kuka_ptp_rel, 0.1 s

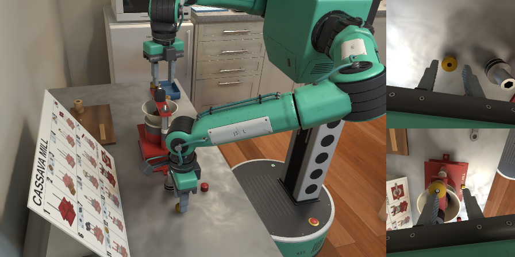R joints 99 -4 -92 67 -82 91 -37, 610 142 237, 2 0 -100, -95 -31 -1, 42. L joints 97 57 -120 84 97 -66 26, 622 453 35, 0 -1 -100, 4 -100 1, 42. Torso joints 592. Camera 771 1032 655, -24 -80 -55, -97 26 5

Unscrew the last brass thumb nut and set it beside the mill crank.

R: PTP_REL {A1 0.05, A2 1.50, A3 0.05, A4 2.14, A5 0.01, A6 -0.09, A7 0.64}
R: GRIP(41.5)
L: PTP_REL {A1 0.06, A2 -0.01, A3 -0.01, A4 0.10, A5 -0.05, A6 -0.03, A7 0.11}
